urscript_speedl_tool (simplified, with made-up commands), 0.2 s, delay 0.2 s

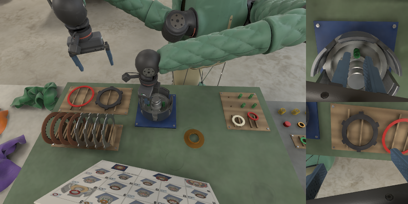R -247 398 467, 0 100 0, -97 0 -24, 110. L -48 537 390, -8 100 3, 29 -1 96, 23. Camera 629, -4 82 57, 100 5 0

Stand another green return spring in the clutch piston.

right: speedl(in_tool([0.000, 0.000, 0.000, 0.00, 0.00, 0.00]), a=5)
right: rq_move(0)
left: speedl(in_tool([-0.169, 0.082, -0.111, 0.01, -0.04, 0.26]), a=5)
left: rq_move(185)
